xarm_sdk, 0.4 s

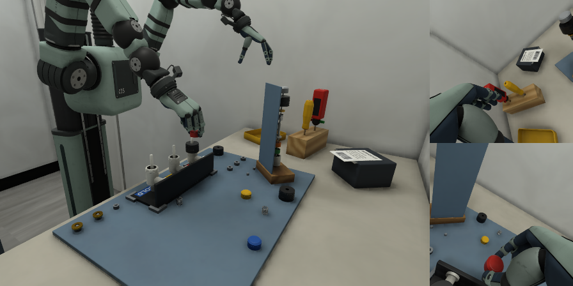R 482 -245 158, 15 29 -95, 89 -45 0, 13, tips 13 21 105, 13 55 105, 6 38 53, -8 36 47. L 571 115 319, 0 0 -100, -100 0 0, 81, tips 13 10 103, 18 -89 104, 3 -89 105, -11 -90 102. Base. Camera 691 -817 352, -25 91 -34, 96 27 2
right.set_servo_cartesian([481.7, -244.5, 158.1, 179.9, -19.0, 63.4])
right.set_gripper_position(133)
right.move_thumb(12.8, 21.3, 104.5)
right.move_index(12.5, 55.0, 105.1)
right.move_middle(5.8, 38.0, 52.9)
right.move_ring(-8.3, 36.4, 46.7)
left.set_servo_cartesian([570.5, 114.8, 318.5, 179.8, 0.0, -90.0])
left.set_gripper_position(850)
left.move_thumb(12.6, 10.3, 103.3)
left.move_index(17.8, -89.0, 104.3)
left.move_middle(3.3, -89.5, 105.3)
left.move_ring(-10.6, -90.1, 102.1)
base.move(0.0, 0.0, 0.0)

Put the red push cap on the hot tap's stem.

right.set_servo_cartesian([453.4, -190.5, 162.0, 179.9, -19.0, 68.8])
right.set_gripper_position(0)
right.move_thumb(13.8, 31.2, 102.5)
right.move_index(14.6, 45.2, 102.2)
right.move_middle(5.8, 38.1, 53.3)
right.move_ring(-8.3, 35.5, 47.7)
left.set_servo_cartesian([570.6, 115.1, 318.5, 179.9, -0.1, -90.0])
